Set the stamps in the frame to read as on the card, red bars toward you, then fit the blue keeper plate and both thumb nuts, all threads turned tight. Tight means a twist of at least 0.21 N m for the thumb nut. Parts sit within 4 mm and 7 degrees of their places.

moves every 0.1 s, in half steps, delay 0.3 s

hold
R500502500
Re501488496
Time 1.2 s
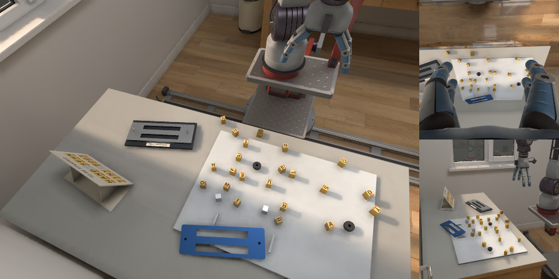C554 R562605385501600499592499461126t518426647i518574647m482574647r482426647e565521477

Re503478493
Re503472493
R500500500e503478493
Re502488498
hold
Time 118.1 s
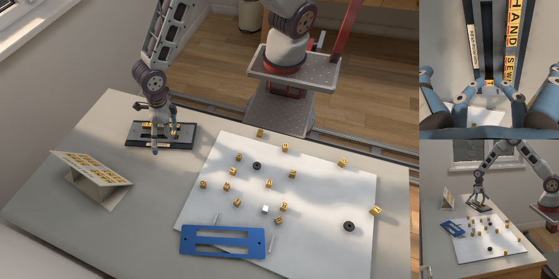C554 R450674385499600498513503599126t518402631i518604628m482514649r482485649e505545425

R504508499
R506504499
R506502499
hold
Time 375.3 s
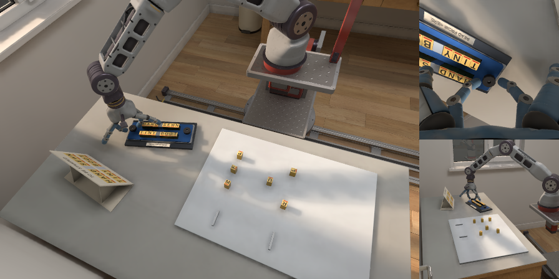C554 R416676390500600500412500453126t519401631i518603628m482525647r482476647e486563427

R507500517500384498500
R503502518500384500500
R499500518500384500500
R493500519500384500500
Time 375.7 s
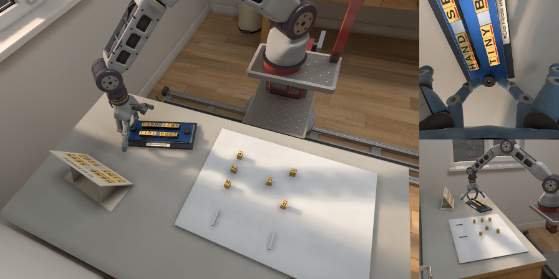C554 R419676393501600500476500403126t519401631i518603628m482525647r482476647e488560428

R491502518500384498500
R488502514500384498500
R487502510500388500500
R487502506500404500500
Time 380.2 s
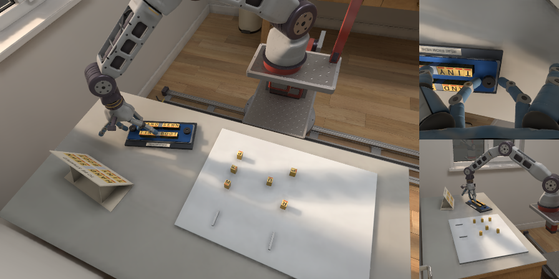C554 R414677389500600500400500502126t519401631i518603628m482526649r482474650e485565426

Rr500502499
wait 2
R500494500
R500486500
R500480500
R500478500
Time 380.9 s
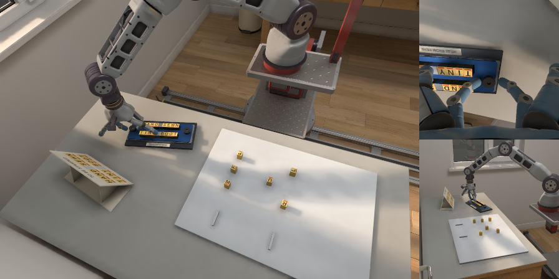C554 R414676389500600500400500502126t519401631i518603628m482525647r482476647e485565426

R500486500
hold
hold
hold
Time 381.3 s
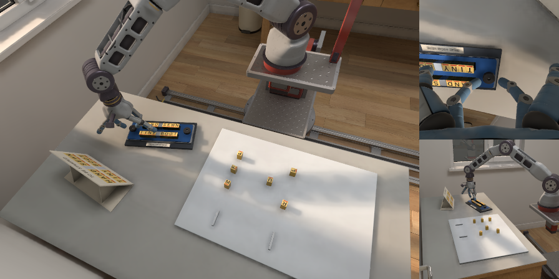C554 R414672389500600500400500502126t519401631i518603628m482525647r482476647e486563427

R502500498500484500500t500517511i500470518m500499500
R502500498500464500500t500533515i500466518
R502500498500434500500t500533514i500466515
R502500498500412498500t500525506i500479505
R502500498500396498500t500515501i500486501
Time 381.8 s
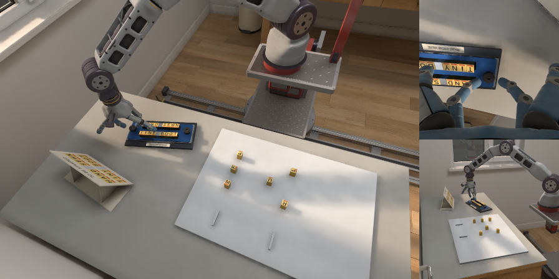C554 R414672389500600500400500494126t519410637i518591638m482525647r482476647e486563427

R500500502500388498500t500512500i500488500
R497500505498386500500t500511500i500489500
R493500507498386500500t500511500i500489500
R491500507500388498500t500511500i500488500
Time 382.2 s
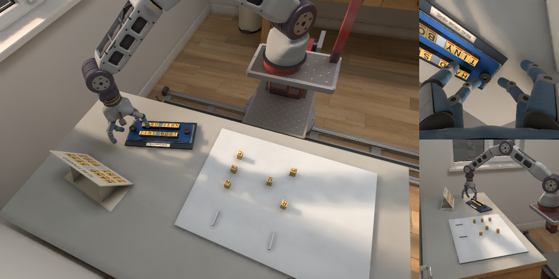C554 R414672388500600500418500443106t518441647i518563647m482524647r482476647e486563427

R489500508500390498500t500511500i500488500
R487500508500402500500t500511500i500488500
R487500508500420500500t500511500i500488500
R490500503500442500500t500511500i500488500
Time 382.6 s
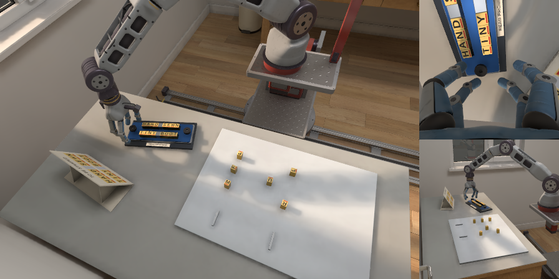C554 R413672390501600500495500400075t518456647i518547647m482524647r482476647e485564427

R494500503500460500500t500511500i500488500
R496500501500480500500t500505500i500489500
Rt500505500i500495500
R500500500t500501500m500499500r500501500
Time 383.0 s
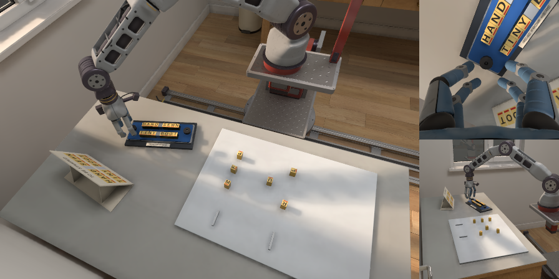C554 R411672391500600500543500410051t518468647i518535647m482524647r482476647e485565428

R500498500500500500500t500505499i500496499m500494498r500506498
Rt500501500i500498500m500499500r500500499
R500500500i500498500m500501500r500499500
hold
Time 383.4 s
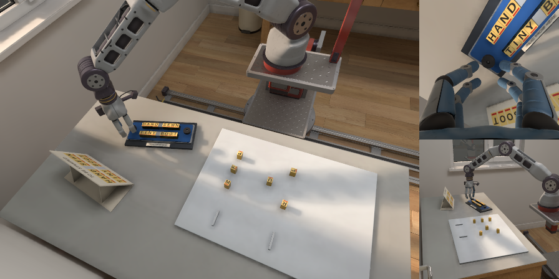C554 R410672391500600500551500414035t518475647i518526647m482524647r482476647e484565428

hold
R500506500
R500510500
R500516500500498500500
R500518500
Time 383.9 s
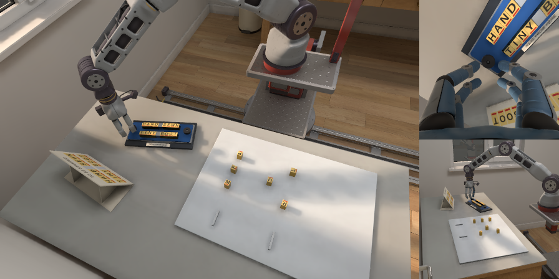C554 R410672391500600500551500414032t518476647i518524646m482524647r482476647e484565428

R500518500
R500514500
hold
hold
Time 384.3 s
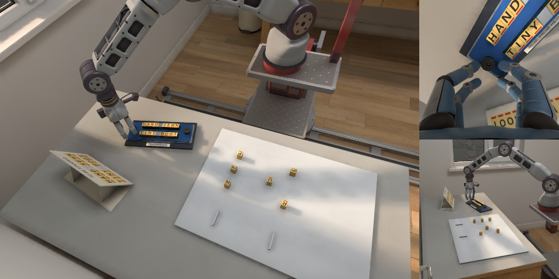C554 R410676391500600500552500415032t518476647i518524646m482524647r482476647e483567427

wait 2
Rt500504500i500497500m500496500r500503500
Rt500505500i500495500m500495500r500505500
Rt500505500m500495500
Rt500500499i500495500m500495500r500505500
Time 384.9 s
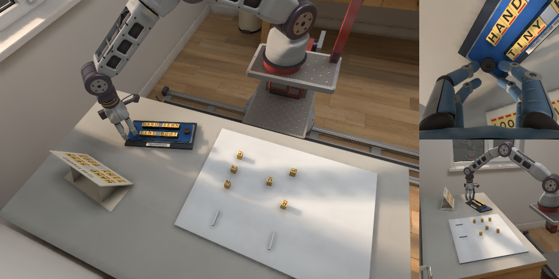C554 R410677391500600500552500415031t518477647i518524647m482523647r482477647e483567427

Ri500495500m500495500r500505500
Ri500499500m500495500r500505500
Ri500501500m500495500r500505500
Rt500499501m500495500r500505500
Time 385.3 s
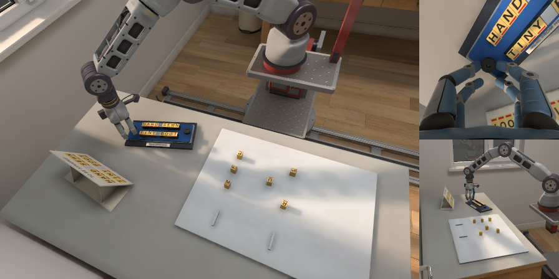C554 R410677391500600500552500415024t518479647i518519647m482518647r482482647e483567427

Rm500495500r500505500
Rm500495500r500505500
Rm500495500r500505500
Rm500494500r500505500
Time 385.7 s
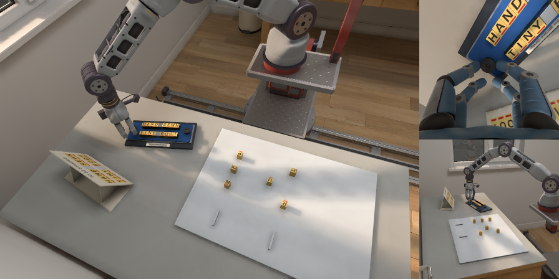C554 R410677391500600500552500415026t518478647i518520647m482512647r482488647e483567427

Rt500503499i500498499m500498499r500502499
Rt500515495i500481493m500484491r500516491
Rt500503500i500498500m500497500r500502500
Rt500505498i500493498m500492497r500508497
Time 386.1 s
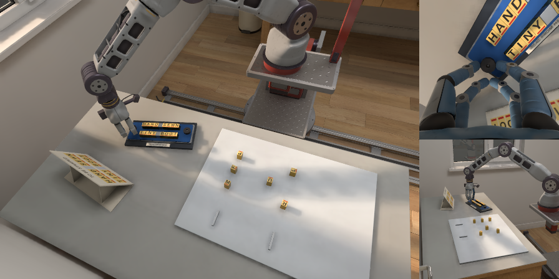C554 R410677391500600500552500415026t518478647i518520647m482507647r482493647e483567427

Rt500516494i500477490m500477488r500523488
Rt500527486i500463478m500464473r500536474
Rt500529485i500460476m500462471r500538471
Rt500530485i500460476m500461471r500538471
Rt500529485m500462471
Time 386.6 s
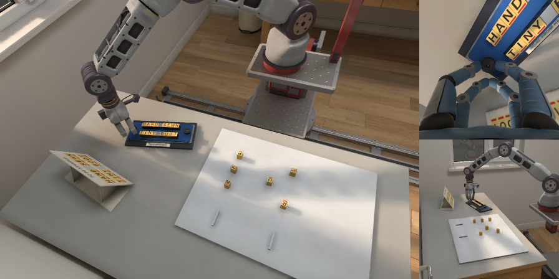C554 R410677391500600500552500415021t518481646i518517646m482505646r482494646e483567427

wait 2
R500500502500512500500
R498500502500524500500
R499500504500534500500
R499500506500542500500
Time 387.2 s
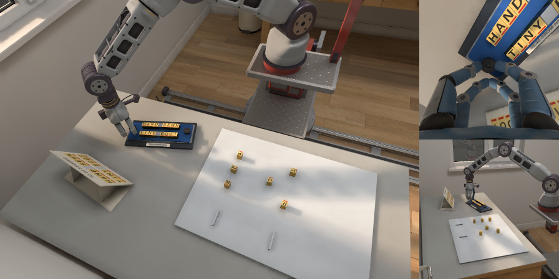C554 R410677391500600500552500415019t518482646i518517646m482504646r482495646e483567427

R499498506500548500500
R499500506500548500500
R501500506500548500500
R501500506500548500500
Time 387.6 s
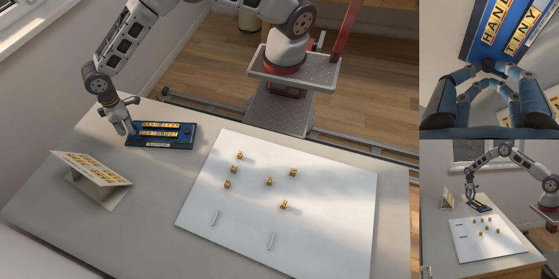C554 R410677392500600500532500405019t518482646i518517646m482504646r482495646e483567428

R501500506502548500500
R501500506502548500500
R503500506500548500500
R503500506500548500500
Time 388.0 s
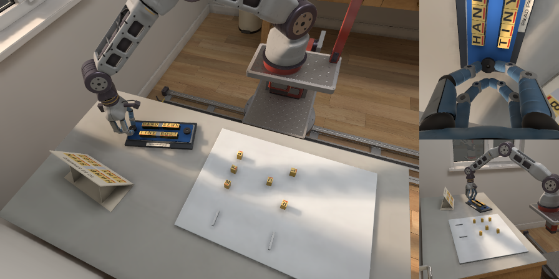C554 R409677394500600500493500400019t518481646i518517646m482504646r482495646e483567429

R505500505500548500500
R505500503500548500500
R505500503500548500500
R505498503500546500500
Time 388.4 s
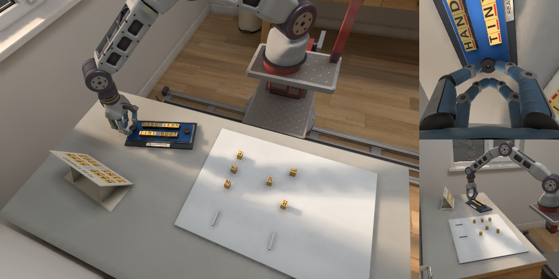C554 R410677395500600500464500407019t518481646i518517646m482504646r482495646e483566429

R505498503500540502500
R504500501500530502500
R504500499500518500500
R502500498
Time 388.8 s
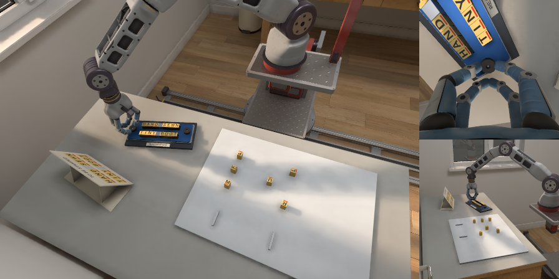C554 R410677397501600500435500424019t517481646i518517646m482504646r482495646e483565430

hold
hold
R502500498500508500500i499461476
R502500500500516500500i499461476
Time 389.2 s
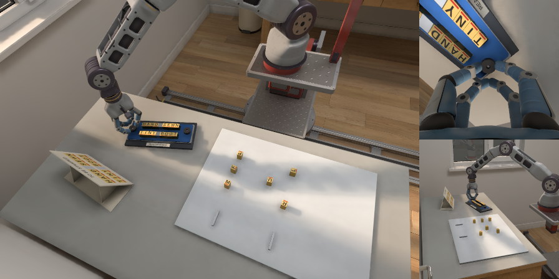C554 R411677397500600500425500434020t517481646i518517646m482504646r482495646e483565430

R504500499500526500500t502529485i498461476
R504500499500534500500i498460476
R504500499500530500500i498460476
R504500499500522500500i498461476
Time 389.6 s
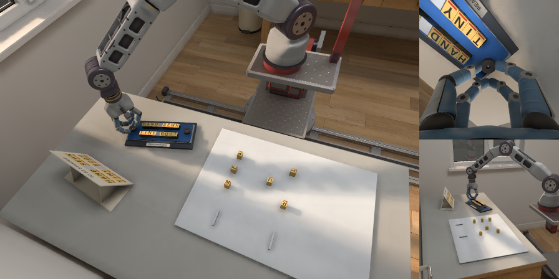C554 R411677397500600500421500439020t517481646i518517646m482504646r482495646e483564430

R504500497498514500500i498460476
R502500498i498460476
R502500498500502500500i498460476
Ri497460476
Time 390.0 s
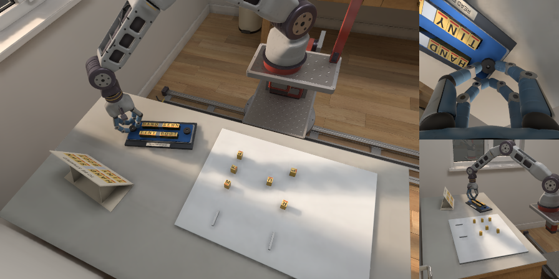C554 R412677398500600500411500454020t517481646i518517646m482504646r482495646e484564431

Ri497460476
Rt501510496i498479491
Rt500489500i500509500
Rt500486499i500508499
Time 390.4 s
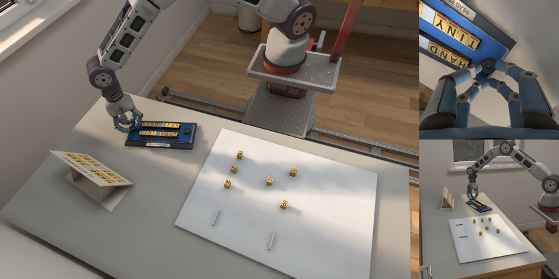C554 R412677398500600500411500455020t517481646i518517646m482504646r482495646e484564431

R502500498t500484498
Rt500496500i500507500
Rt501506501i500502501
Rt501507502i500499501
hold
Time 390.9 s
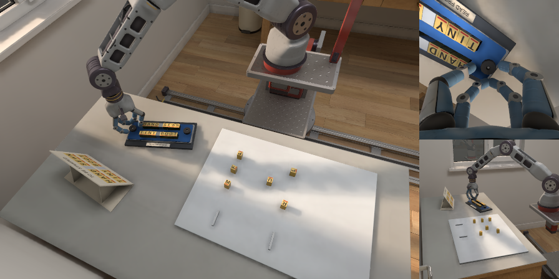C554 R412677397500600500411500455041t517468644i518525645m482504646r482495646e484564431

hold
hold
hold
R500494500i500500501
R500486500
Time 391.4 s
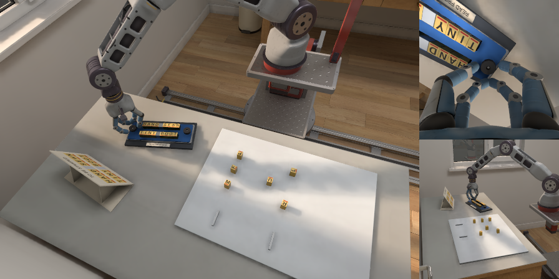C554 R412677397500600500411500455033t518475646i518524646m482504646r482495646e484564431

R500474500
R498470500
R498478500
hold
hold
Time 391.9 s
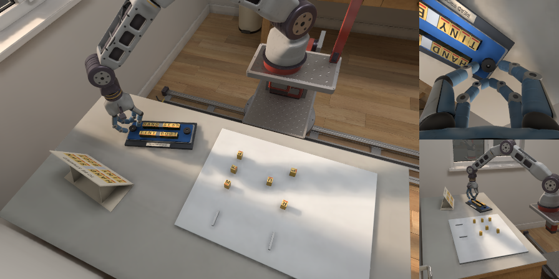C554 R412674397500600500411500455033t518475646i518524647m482504646r482495646e485562431

R502486500t501504501i500496500m500479486r500521487
R502468502t501501500i500500499m500520501r500480501
R507440505t501497500i500504500m500525501r500475501
R516422512t500491500i500509500m500528502r500473502
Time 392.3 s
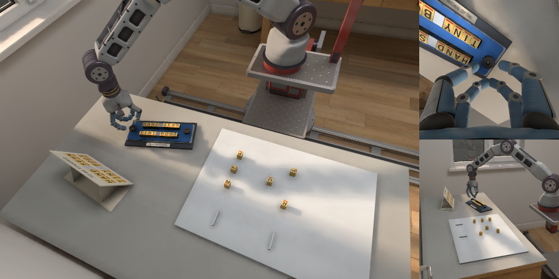C554 R412671397500600500411500455032t518476646i518524647m482504646r482495646e486561431

R532414523t500489500i500511500m500521501r500479501
R543418530t500489500i500512500m500515500r500486500
R543428530t500489500i500512500m500512500r500488500
R536442525t500489500i500512500m500512500r500488500
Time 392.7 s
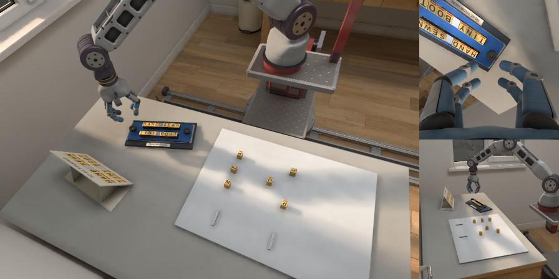C554 R414658399500600500411500455041t519471647i518528647m482528647r482472647e490555433

R525460518t500489500i500512500m500511500r500488500
R516474512t500489500i500512500m500511500r500489500
R507490505t500490500i500510500m500510500r500491500
R502496502i500507500
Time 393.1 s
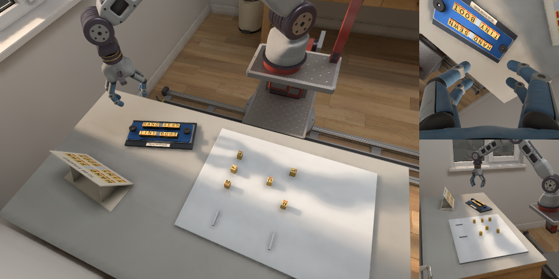C554 R423644405500600500411500455068t519458647i518542647m482543647r482457647e500543439

hold
R500500500
hold
hold
